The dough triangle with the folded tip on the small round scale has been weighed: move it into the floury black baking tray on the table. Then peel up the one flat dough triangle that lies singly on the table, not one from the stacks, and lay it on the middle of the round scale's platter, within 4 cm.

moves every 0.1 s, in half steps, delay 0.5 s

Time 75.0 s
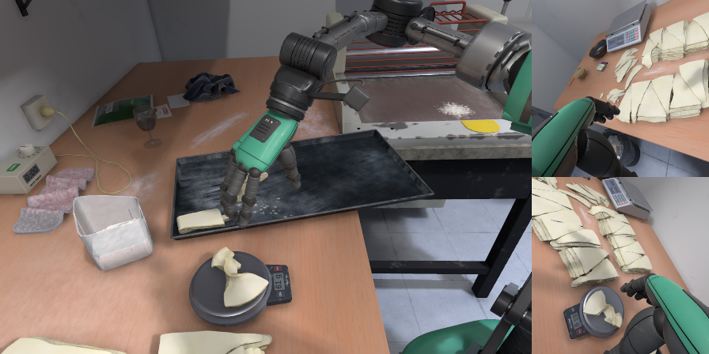C537 R496588350500600500425500434096t515487623i521605625m504606625r488607621l473601604e561544437 L542571259500600500575501566096t515512623i521394624m504394625r487393622l472396602e638544241

hold
hold
hold
hold
hold
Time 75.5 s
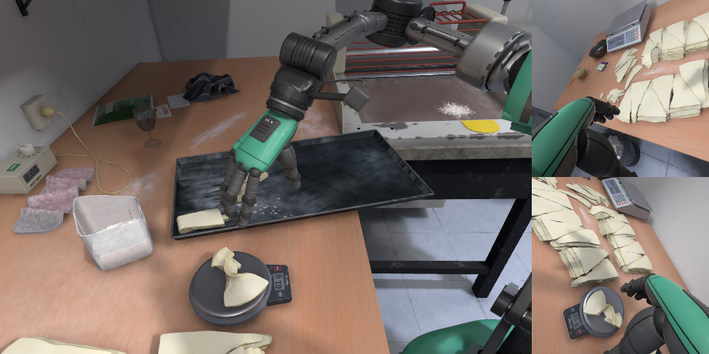C537 R496588350500600500425500434096t515487623i521605625m504606625r488607621l473601604e561544437 L542571259500600500575501566096t515512623i521394624m504394625r487393622l472396602e638544241

hold
hold
hold
hold
hold
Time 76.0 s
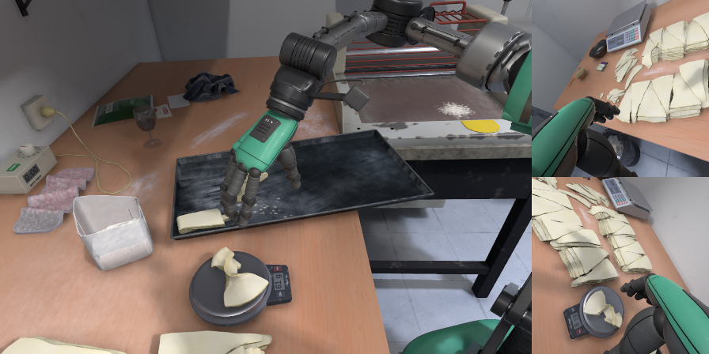C537 R496588350500600500425500434096t515487623i521605625m504606625r488607621l473601604e561544437 L542571259500600500575501566096t515512623i521394624m504394625r487393622l472396602e638544241

hold
hold
hold
hold
hold
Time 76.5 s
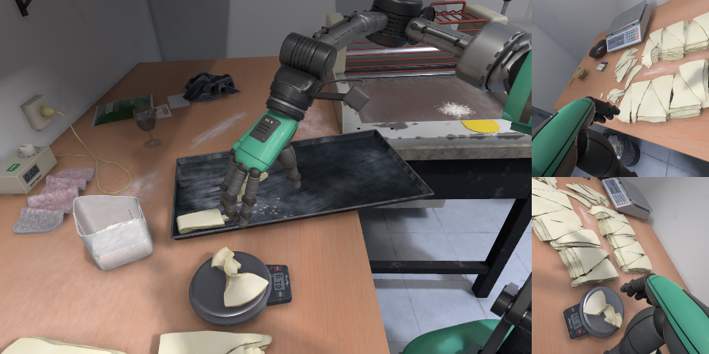C537 R496588350500600500425500434096t515487623i521605625m504606625r488607621l473601604e561544437 L542571259500600500575501566096t515512623i521394624m504394625r487393622l472396602e638544241

hold
hold
hold
hold
hold
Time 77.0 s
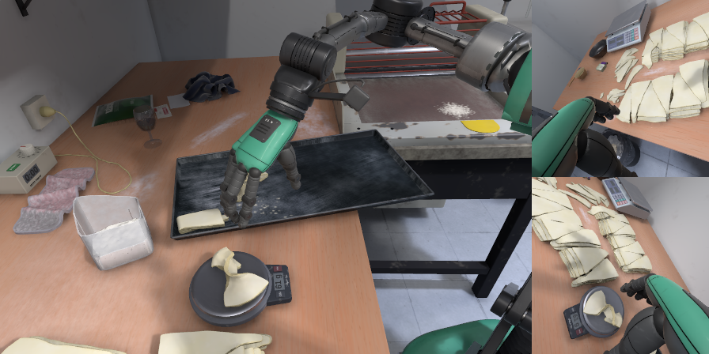C537 R496588350500600500425500434096t515487623i521605625m504606625r488607621l473601604e561544437 L542571259500600500575501566096t515512623i521394624m504394625r487393622l472396602e638544241

done
